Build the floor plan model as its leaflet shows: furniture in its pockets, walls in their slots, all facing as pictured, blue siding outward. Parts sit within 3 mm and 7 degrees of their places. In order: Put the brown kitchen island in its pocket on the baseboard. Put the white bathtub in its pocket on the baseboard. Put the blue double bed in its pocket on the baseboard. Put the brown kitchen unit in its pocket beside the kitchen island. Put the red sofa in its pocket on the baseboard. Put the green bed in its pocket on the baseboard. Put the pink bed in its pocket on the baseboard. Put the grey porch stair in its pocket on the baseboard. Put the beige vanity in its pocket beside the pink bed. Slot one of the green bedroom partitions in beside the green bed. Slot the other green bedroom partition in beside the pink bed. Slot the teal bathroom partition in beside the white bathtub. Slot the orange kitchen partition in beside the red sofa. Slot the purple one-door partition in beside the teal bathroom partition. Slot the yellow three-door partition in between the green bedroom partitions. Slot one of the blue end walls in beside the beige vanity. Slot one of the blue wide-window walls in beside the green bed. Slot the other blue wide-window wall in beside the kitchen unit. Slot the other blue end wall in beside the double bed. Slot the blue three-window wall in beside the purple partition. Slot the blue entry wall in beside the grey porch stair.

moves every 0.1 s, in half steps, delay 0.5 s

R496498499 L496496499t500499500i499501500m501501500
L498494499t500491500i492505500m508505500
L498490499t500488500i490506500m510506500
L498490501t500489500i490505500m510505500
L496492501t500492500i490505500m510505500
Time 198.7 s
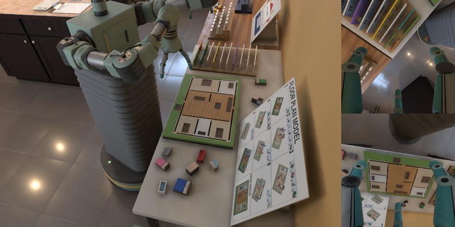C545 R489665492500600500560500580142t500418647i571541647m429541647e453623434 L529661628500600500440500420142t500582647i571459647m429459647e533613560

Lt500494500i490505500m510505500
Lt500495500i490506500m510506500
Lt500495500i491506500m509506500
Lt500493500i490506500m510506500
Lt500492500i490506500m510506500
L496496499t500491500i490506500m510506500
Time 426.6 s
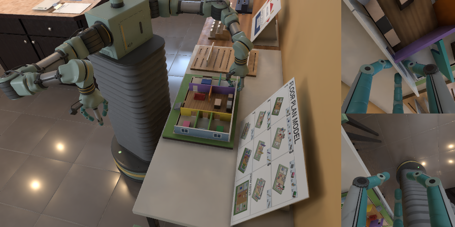C545 R411681431500600500454500589044t500470647i526515647m474515647e342636437 L571716512499600500404499529029t500522647i519489647m481489647e553638578

L499488504
L501476504500496500500
L508458514500474500500e503486511
L517450528499448498500t500497500i498502500m502502500e506486525
L529454548499428498500t500494498i494504497m507504497
L539466559499420498500t500498500i498501500m502501500
L544482568498418501500t500494498i492504497m508504497
L546490570498416501500t500501501i501499501m498499501
L545496572498418499500
L544498570499418498500
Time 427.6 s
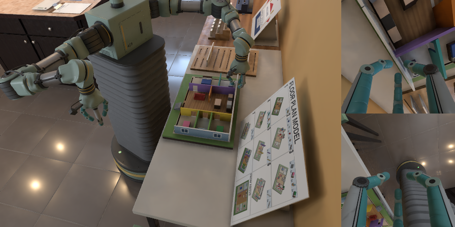C545 R411682431500600500454500589044t500470647i526515647m474515647e342636437 L572711514499600501401499517028t500522647i519489647m481489647e553635580

L541498573499418498500i502499501
L541496573500418500500
L538498576498418501500
L536498577498418501500
L534498577498418499500
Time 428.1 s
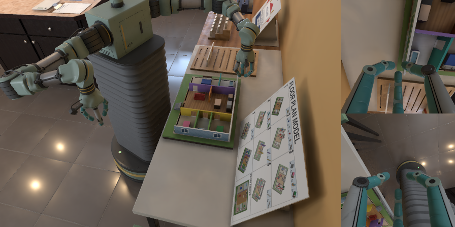C545 R411681431500600500454500589044t500470647i526515647m474515647e342636437 L582706527500600499410500457019t500518646i515491646m485491646e555635592

L532498578499418498500
L530498579499418498500
L528498579498418499500
L526498580498416499500
L523498581498418501500
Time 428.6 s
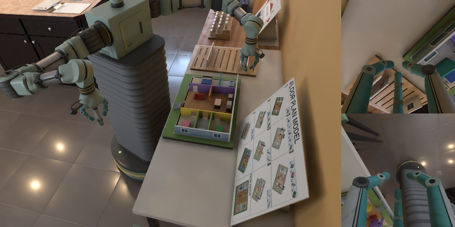C545 R411681431500600500454500589044t500470647i526515647m474515647e342636437 L590706543501600499451499413022t500519647i517490646m483490646e554636604

L520498580498418501500
L518498580498418501500
L514498581498418499500
L513498584498418499500
L510500583498418499500
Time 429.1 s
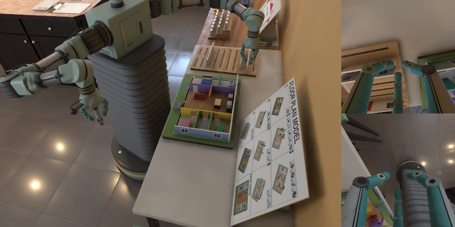C545 R411681431500600500454500589044t500470647i526515647m474515647e342636437 L597706559503600498510498401022t500519647i517490646m483490646e553638616

L512506580498418499500
L510514568498424499500
L507524556498434501500
L504520534498458501500
hold
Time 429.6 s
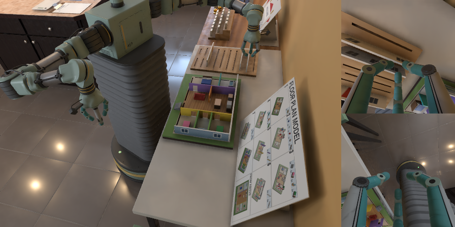C545 R411681431500600500454500589044t500470647i526515647m474515647e342636437 L601706577503600498566497425022t500519647i517490646m483490646e549639627

hold
hold
L496498501500500500500
hold
L498504501
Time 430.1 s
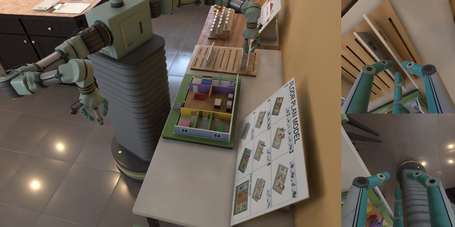C545 R411681431500600500454500589044t500470647i526515647m474515647e342636437 L603710591504600499595496469022t500519647i517490646m483490646e546641635

L498512501
R498498501 L500522500t500495500i496502500m504502500
L498530501
L499530498t500495500i496503500
L498526499t500495500i496503500m504502500
L498516499t500497500i496502500m504502500
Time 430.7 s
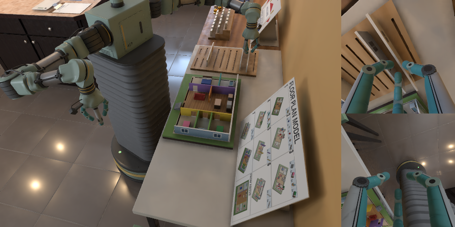C545 R411681431500600500454500589044t500470647i526515647m474515647e342636437 L604711591504600499596496471022t500519647i517490646m483490646e546642635

Lt500496498i495503497m505503498
Lt500487492i484510489m515509490
Lt500481488i478514483m521513484
Lt500476484i477516480m523516480
Lt500476484i478517481
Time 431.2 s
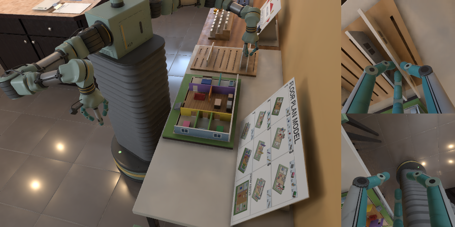C545 R411681431500600500454500589044t500470647i526515647m474515647e342636437 L604717591504600499595496471013t500513647i512493647m487492646e546644634

Lt500475484i476517478m524516479
Lt500476484
hold
hold
hold
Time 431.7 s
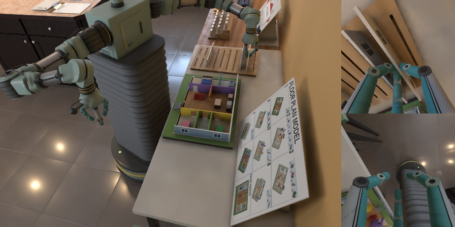C545 R411681431500600500454500589044t500470647i526515647m474515647e342636437 L604718591504600499595496471002t500511645i505494643m494494643e546645634

hold
hold
L498496499
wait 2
L498484501
L497468503
L497444503
L494426500500504500500
L490408482500524500500
L481402460500548500500
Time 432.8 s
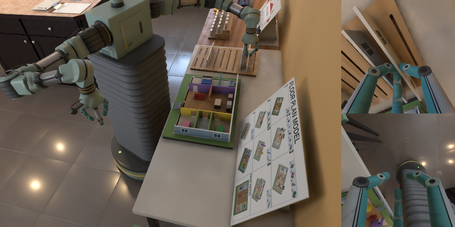C545 R411681431500600500454500589044t500470647i526515647m474515647e342636437 L604718590504600499596496471001t500510645i505494643m495494643e546645634

L464424423501568502500
L443454396502578501500
L419482385502580501500
L400490390502582501500
L383492406501582502500
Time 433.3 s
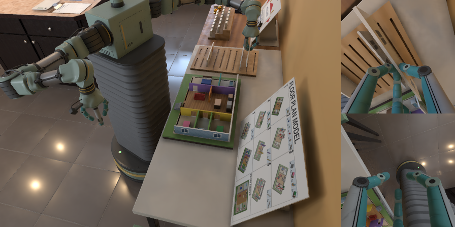C545 R411681431500600500454500589044t500470647i526515647m474515647e342636437 L603705589504600498593495464001t500510645i505494643m495494643e546640635

L374494417501582502500
L367494428501580502500
L364496433501580502500
L366496438501580504500
L372500443499576504500
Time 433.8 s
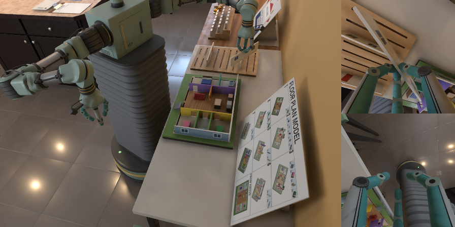C545 R411681431500600500454500589044t500470647i526515647m474515647e342636437 L591697570503600498563497423001t500510645i505494643m495494643e549636629

L392504455499564504500
L417510469499550502500
L453508483501530502500
L479504494
hold
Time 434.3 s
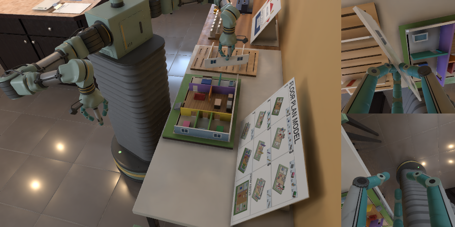C545 R411681431500600500454500589044t500470647i526515647m474515647e342636437 L560696552500600498502498400001t500510645i505494643m495494643e550635624

hold
L499498502
L499498502
hold
L499500504
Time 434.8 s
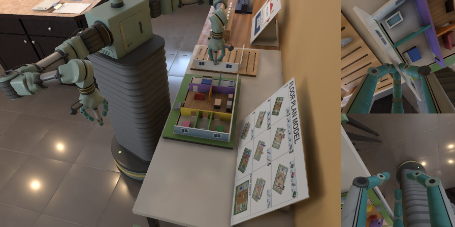C545 R411681431500600500454500589044t500470647i526515647m474515647e342636437 L547698546498600499473498404001t500510645i505494643m495494643e552635617

hold
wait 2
L499502502
L499508502
L499526502
L501544502
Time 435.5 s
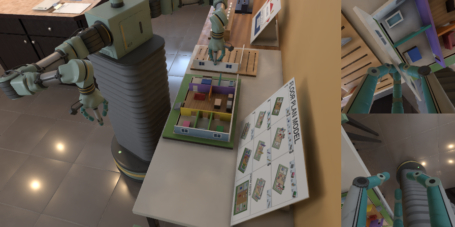C545 R411681431500600500454500589044t500470647i526515647m474515647e342636437 L547698546498600499473498404001t500510645i505494643m495494643e552635617

L500560500
L498562501
L498552499
L500538500501500502500
L504522501
L506510500
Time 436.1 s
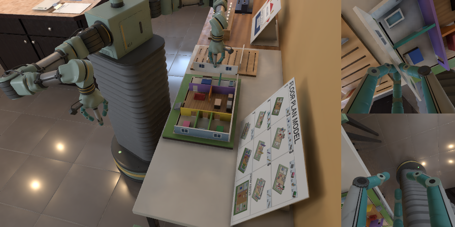C545 R411681431500600500454500589044t500470647i526515647m474515647e342636437 L547704546498600499473498404001t500510645i505494643m495494643e552637617

L502504501498500499500
L499504502497500497500
L497508503498500494500
L497512503t500481489i481513485m519513485
L497510503499500496500t500493497i493505496m507505496
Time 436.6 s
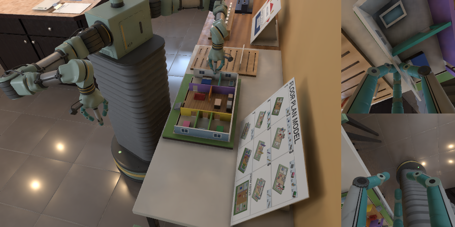C545 R411681431500600500454500589044t500470647i526515647m474515647e342636437 L547714546497600499473499404001t500510645i505494643m495494643e552643616

L499504502t500501500i501500500m499500500
Lt500502500i502499500m498499500
Lt500503500i503499500m497499500
Lt500503500i503498500m497498500
Lt500508500i509496501m492497501
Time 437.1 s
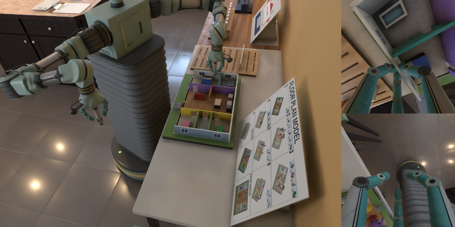C545 R411681431500600500454500589044t500470647i526515647m474515647e342636437 L547716546499600499473498404001t500510645i505494643m494494643e552644616

Lt500508500i510496502m491497502
Li509497502m492497502
Li505499502m495498502
Lm497499501
Lt500500501i502500501
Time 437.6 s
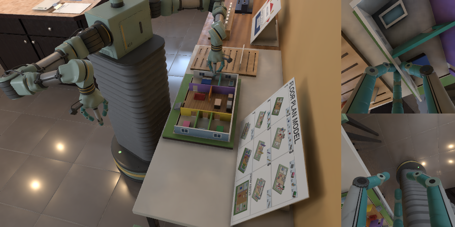C545 R411681431500600500454500589044t500470647i526515647m474515647e342636437 L547716546500600498473498404010t500515646i509492644m491492644e552645616

hold
hold
hold
L499488502
L499474502500496500500
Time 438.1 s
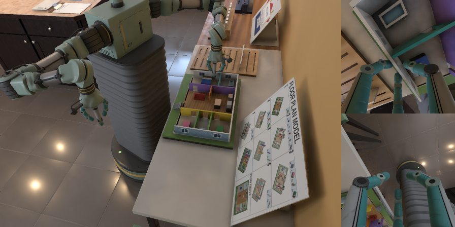C545 R411681431500600500454500589044t500470647i526515647m474515647e342636437 L547716546500600498473498404028t500522646i519489647m481489646e552645616

L506446506500482500500
L517428516500462500500t500497500i498501500m502501500
L552430541499440498500t500494498i494503498m506503498
L585450566498426499500t500498500i498501500m502501500
L613474589498418499500t500494498i493504497m506504498
L620488599498414501500t500501501i501499501m499500501
L618496606500414500500
L613498612500414500500t500503501
